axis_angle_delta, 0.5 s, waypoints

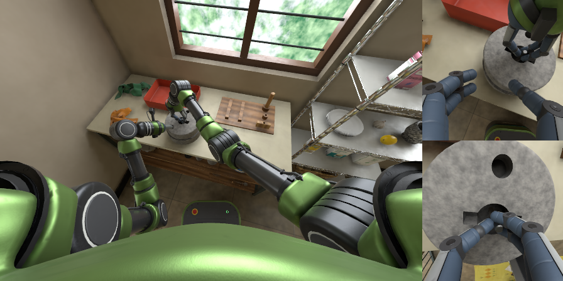R 622 182 117, -4 -13 -99, -13 -98 13, 0, tips 0 -7 145, 12 6 146, -12 11 148. L 519 251 191, 61 2 -79, 3 -100 0, 47, tips 0 33 145, 12 -32 146, -12 -32 147. Base. Camera 100 2 795, 49 0 -87, 0 -100 0

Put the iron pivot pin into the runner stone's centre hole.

right position: 0.0 0.0 0.0; gripper: 1.4; thumb: 0.0 -0.9 0.0; index: 0.0 1.0 0.0; middle: 0.0 0.3 -0.1
left rotation: 1.00 0.00 0.04 0.1; gripper: 4.7; thumb: 0.0 0.0 0.0; index: 0.0 0.1 0.0; middle: 0.0 0.1 0.0
base: 0.0 0.0 0.0
